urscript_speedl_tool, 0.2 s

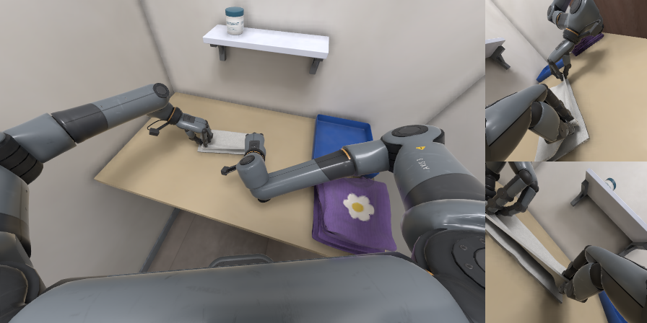R 44 503 414, 18 88 44, 1 -45 90, 0, tips 15 39 124, 24 51 125, 6 53 127, -13 48 121. L -155 505 447, 18 98 0, -98 18 1, 0, tips 16 -35 124, 24 -50 125, 6 -52 124, -13 -48 121. Base. Head -4 55. Camera 538, 0 82 58, 100 0 0

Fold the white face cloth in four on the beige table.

speedl(in_tool([0.001, -0.015, 0.004, -0.03, 0.05, 0.03]), a=5) # right
rq_move(255) # right
set_thumb([0.000, 0.000, 0.000]) # right
set_index([0.000, 0.000, 0.000]) # right
set_middle([0.000, 0.000, 0.000]) # right
set_ring([0.000, 0.000, 0.000]) # right
speedl(in_tool([0.001, 0.004, 0.010, 0.00, 0.00, 0.00]), a=5) # left
rq_move(255) # left
set_thumb([0.000, 0.000, 0.000]) # left
set_index([0.000, 0.000, 0.000]) # left
set_middle([0.000, 0.000, 0.000]) # left
set_ring([0.000, 0.000, 0.000]) # left
set_base([0.000, 0.000, 0.00])
set_head([0.00, 0.00])
